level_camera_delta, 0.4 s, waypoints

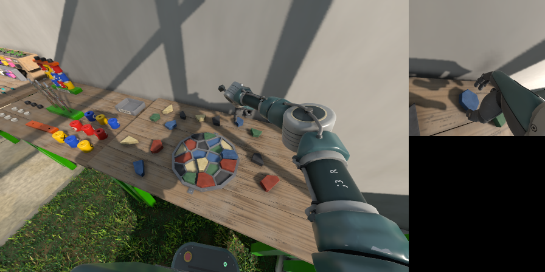R 203 505 598, 0 100 -1, 80 0 60, 58, tips 15 10 124, 24 84 125, 6 83 126, -10 40 66, -21 39 59. Base. Camera 549, 0 74 67, 100 0 0

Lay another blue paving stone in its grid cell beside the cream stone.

R499506499500500500499t500501500i500499500m500499500r500500500l500500500 B500500500
